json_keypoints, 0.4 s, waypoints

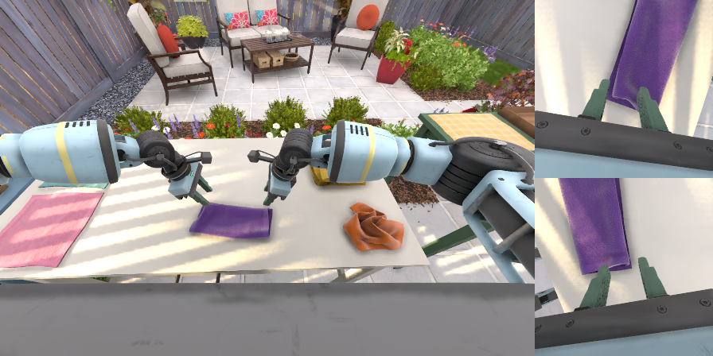R 471 -1 886, 2 32 -95, 100 -4 1, 40. L 476 193 877, 0 -31 -95, -100 0 -1, 40. Base. Head 0 52. Camera 161 0 1362, 62 0 -78, 0 -100 0
{"right": {"points": [468.8, -39.0, 999.5, 440.9, 0.0, 885.5, 501.2, -2.3, 885.9]}, "left": {"points": [475.5, 230.4, 991.4, 446.0, 193.2, 877.2, 505.9, 192.9, 877.6]}, "base": [0.0, 0.0, 0.000], "head": [-0.001, 0.899]}

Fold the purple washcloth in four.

{"right": {"points": [469.1, -23.6, 951.5, 441.3, 16.9, 837.9, 501.6, 14.6, 838.4]}, "left": {"points": [478.6, 232.2, 950.8, 446.4, 195.0, 837.3, 506.2, 191.5, 837.3]}, "head": [0.001, 0.898]}
